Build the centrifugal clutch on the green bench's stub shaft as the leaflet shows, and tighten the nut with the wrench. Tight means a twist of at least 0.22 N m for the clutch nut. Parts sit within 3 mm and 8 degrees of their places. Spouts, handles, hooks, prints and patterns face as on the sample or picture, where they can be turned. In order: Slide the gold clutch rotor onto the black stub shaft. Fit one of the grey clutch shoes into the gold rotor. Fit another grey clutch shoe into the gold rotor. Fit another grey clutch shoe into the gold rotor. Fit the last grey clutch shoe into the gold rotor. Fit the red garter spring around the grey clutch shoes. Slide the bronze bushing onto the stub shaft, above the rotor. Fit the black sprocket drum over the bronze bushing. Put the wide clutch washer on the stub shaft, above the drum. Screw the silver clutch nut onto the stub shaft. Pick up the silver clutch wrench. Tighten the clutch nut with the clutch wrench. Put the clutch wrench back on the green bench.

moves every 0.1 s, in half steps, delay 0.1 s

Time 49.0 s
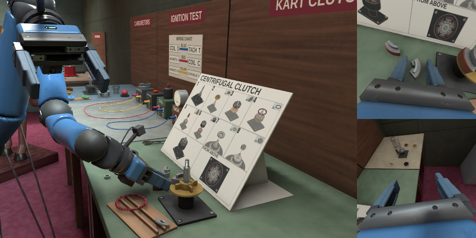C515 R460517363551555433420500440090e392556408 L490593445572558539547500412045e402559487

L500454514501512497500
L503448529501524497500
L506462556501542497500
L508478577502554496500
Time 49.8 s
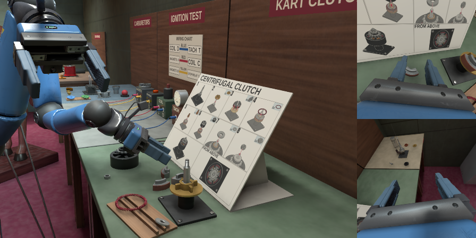C515 R460517364551554433420500440090e392556408 L492583463584555502502500400045e384566515

hold
hold
L500512500
L500524500500498500500
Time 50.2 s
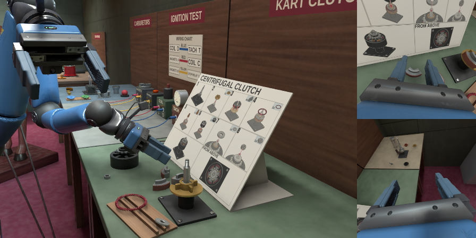C515 R460517363551555433420500440090e392556408 L492583463584554501501500400045e383566515

L500526500
L502524499
L500522500
L500516500
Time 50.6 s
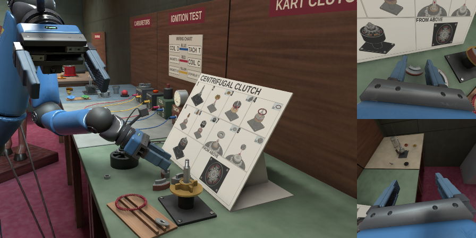C515 R460517363551555433420500440090e392556408 L492589463584554501502500400045e383566515

hold
hold
hold
hold
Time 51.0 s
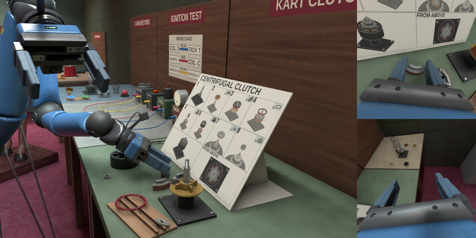C515 R460517363551555433420500440090e392556408 L492590463584554501502500400045e383566515

L498500501500500500483
hold
L500500500
hold
hold
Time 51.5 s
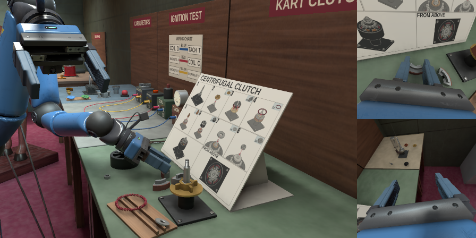C515 R460517363551555433420500440090e392556408 L492590463584554501502500400033e383566515

hold
L500496500500500500494
L500484500
L501468497
L501448490500496500500
L502434477500490500500
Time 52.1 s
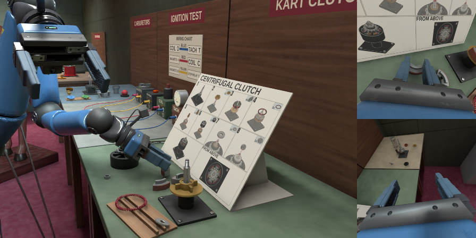C515 R460517363551555433420500440090e392556408 L492586463584555502502500400033e385566514

L503432455500486500500
L505440436500486500500
L507450421500486500500
L509460412500486500500
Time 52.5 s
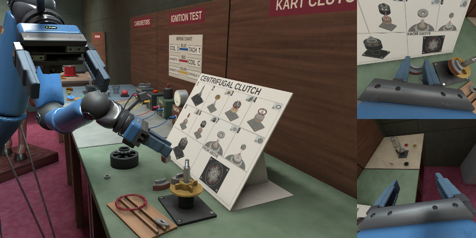C515 R460517363551555433420500440090e392556408 L493572452583555510512500401033e395563501

L509468410500486500500
L509474410500484500500
L513482412499482498500
L517488414499480498500
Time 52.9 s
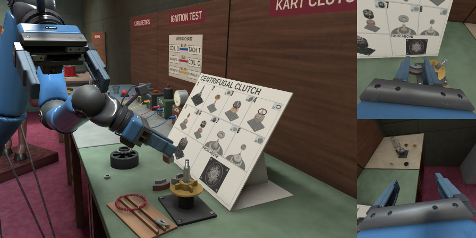C515 R460517363551555433420500440090e392556408 L495566432581554520524500403033e405555481

L519506425500478500500
L517522443498478501500
L510532469498486501500
L505530489
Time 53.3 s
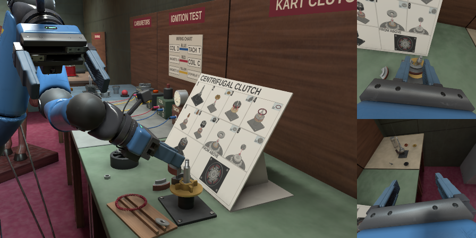C515 R460517363551555433420500440090e392556408 L499568417577554533540500408033e413543465

L500520500500500500500
hold
hold
hold
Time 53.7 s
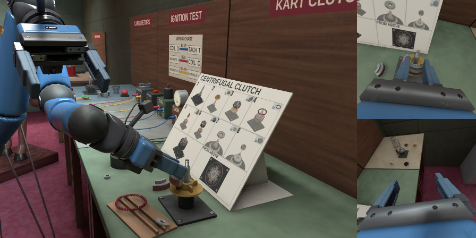C515 R460517363551555433420500440090e392556408 L499572416577554534540500409033e413543465

hold
L498504501499498503500
L497508502499496503500
L498508501499496503500
